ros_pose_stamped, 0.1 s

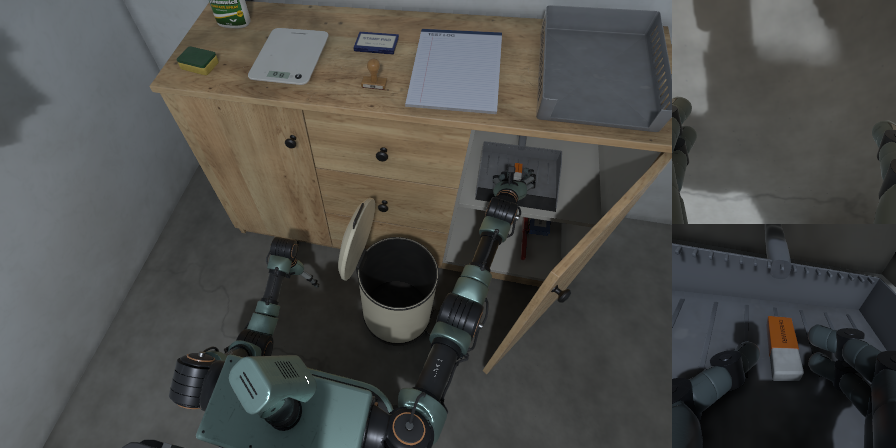R 899 -429 466, 91 -20 -36, -11 -96 26, 35, tips 0 -27 145, 12 25 146, -12 26 146. L 544 238 134, 0 0 -100, 0 -100 0, 126, tips 0 75 145, 12 -74 147, -12 -74 147. Camera -44 -228 1568, 50 23 -84, 26 -96 -10
right_pose: {position: {x: 0.8987, y: -0.4294, z: 0.4661}, orientation: {x: 0.825, y: 0.027, z: 0.546, w: 0.141}}
right_gripper: {position: 0.0353}
right_thumb: {thumb_x: 0.0000, thumb_y: -0.0267, thumb_z: 0.1450}
right_index: {index_x: 0.0115, index_y: 0.0255, index_z: 0.1463}
right_middle: {middle_x: -0.0115, middle_y: 0.0260, middle_z: 0.1463}
left_pose: {position: {x: 0.5435, y: 0.2376, z: 0.1344}, orientation: {x: -1.000, y: -0.001, z: 0.001, w: 0.000}}
left_gripper: {position: 0.1261}
left_thumb: {thumb_x: 0.0000, thumb_y: 0.0752, thumb_z: 0.1454}
left_index: {index_x: 0.0115, index_y: -0.0741, index_z: 0.1465}
left_middle: {middle_x: -0.0115, middle_y: -0.0741, middle_z: 0.1465}

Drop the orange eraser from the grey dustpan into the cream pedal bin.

right_pose: {position: {x: 0.8983, y: -0.4297, z: 0.4629}, orientation: {x: 0.827, y: 0.026, z: 0.543, w: 0.141}}
right_gripper: {position: 0.0345}
right_thumb: {thumb_x: 0.0000, thumb_y: -0.0249, thumb_z: 0.1451}
right_index: {index_x: 0.0115, index_y: 0.0234, index_z: 0.1463}
right_middle: {middle_x: -0.0115, middle_y: 0.0242, middle_z: 0.1464}
left_pose: {position: {x: 0.5436, y: 0.2375, z: 0.1340}, orientation: {x: -1.000, y: -0.001, z: 0.001, w: 0.001}}
